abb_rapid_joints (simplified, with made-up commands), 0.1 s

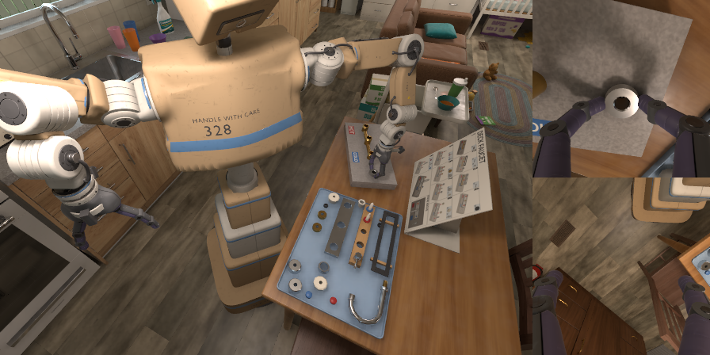R joints 150 49 -129 127 -76 34 69, 296 -336 1163, 0 0 -100, 0 100 0, 126, tips 0 -74 146, 0 74 147. L joints 66 95 -130 100 -26 -7 -103, 100 573 808, 0 0 -100, 97 -22 0, 33, tips 0 26 145, 0 -24 146. Torso joints 595. Base. Camera 663 -113 1663, -62 20 -76, 33 94 -2
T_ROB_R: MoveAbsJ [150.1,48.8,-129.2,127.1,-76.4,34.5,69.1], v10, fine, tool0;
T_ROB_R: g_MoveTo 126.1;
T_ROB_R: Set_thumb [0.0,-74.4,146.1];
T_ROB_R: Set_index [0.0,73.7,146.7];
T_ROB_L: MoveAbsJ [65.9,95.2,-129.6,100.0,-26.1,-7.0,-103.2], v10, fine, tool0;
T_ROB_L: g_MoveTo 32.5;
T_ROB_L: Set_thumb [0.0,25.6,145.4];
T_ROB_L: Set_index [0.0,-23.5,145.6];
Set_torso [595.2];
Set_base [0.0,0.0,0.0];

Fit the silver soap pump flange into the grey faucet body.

T_ROB_R: Set_index [0.0,73.6,146.8];
T_ROB_L: MoveAbsJ [65.6,94.5,-130.0,99.5,-25.3,-6.9,-103.0], v30, fine, tool0;
T_ROB_L: g_MoveTo 17.6;
T_ROB_L: Set_thumb [0.0,7.6,138.7];
T_ROB_L: Set_index [0.0,2.3,135.7];
Set_base [0.0,0.1,0.0];
